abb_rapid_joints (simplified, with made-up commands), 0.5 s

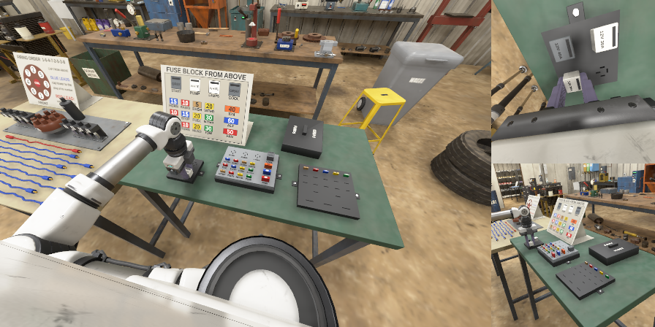R joints -102 90 87 113 89 92 79, 561 322 34, 1 0 -100, 100 -2 1, 27. Torso joints 635. Base. Camera 245 18 542, 62 15 -77, 23 -97 0
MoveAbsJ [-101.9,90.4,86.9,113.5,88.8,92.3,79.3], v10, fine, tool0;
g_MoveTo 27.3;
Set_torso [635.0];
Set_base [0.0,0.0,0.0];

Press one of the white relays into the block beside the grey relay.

MoveAbsJ [-101.5,92.4,84.2,113.3,85.8,94.0,79.0], v30, fine, tool0;
g_MoveTo 0.0;
